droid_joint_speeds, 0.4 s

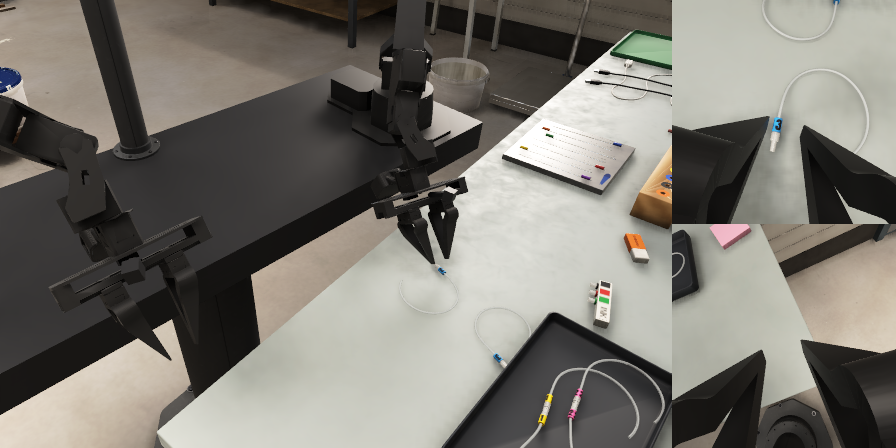R joints 54 1 118 139 -45 81, 372 -202 152, 59 2 -81, -1 -100 -3, 28. L joints 49 14 130 102 -20 108, 381 208 30, 58 -15 -80, -23 -97 2, 25. Camera 729 -308 572, -58 52 -63, 66 75 0

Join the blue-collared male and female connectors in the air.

[0.00, 0.00, 0.00, 0.00, 0.00, 0.00, 0.59, -0.03, 0.14, -0.08, 0.00, 0.02, -0.01, 0.63]
